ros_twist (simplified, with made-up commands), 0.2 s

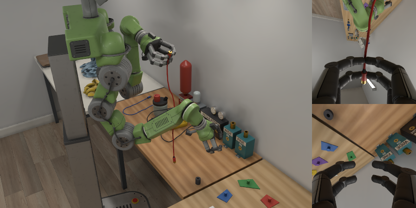R 484 -308 191, 57 -1 -82, 43 86 29, 34, tips 19 -25 131, 18 25 131, -18 24 131, -18 -25 130. L 298 -208 583, 44 -81 -38, 88 48 0, 0, tips 19 8 130, 18 -6 129, -18 -11 130, -18 12 130. Base. Camera -49 -1303 1061, 22 83 -51, 96 -28 -5

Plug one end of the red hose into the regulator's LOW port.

right_twist: {linear: {x: 0.000, y: 0.000, z: 0.000}, angular: {x: 0.00, y: 0.00, z: 0.00}}
right_gripper: {position: 0.034}
right_thumb: {thumb_x: 0.000, thumb_y: 0.000, thumb_z: 0.000}
right_index: {index_x: 0.000, index_y: 0.000, index_z: 0.000}
right_middle: {middle_x: 0.000, middle_y: 0.000, middle_z: 0.000}
right_ring: {ring_x: 0.000, ring_y: 0.000, ring_z: 0.000}
left_twist: {linear: {x: 0.000, y: 0.000, z: 0.000}, angular: {x: 0.00, y: 0.00, z: 0.00}}
left_gripper: {position: 0.000}
left_thumb: {thumb_x: 0.000, thumb_y: 0.000, thumb_z: 0.000}
left_index: {index_x: 0.000, index_y: 0.000, index_z: 0.000}
left_middle: {middle_x: 0.000, middle_y: 0.000, middle_z: 0.000}
left_ring: {ring_x: 0.000, ring_y: 0.000, ring_z: 0.000}
cmd_vel: {linear: {x: 0.000, y: 0.000}, angular: {z: 0.00}}
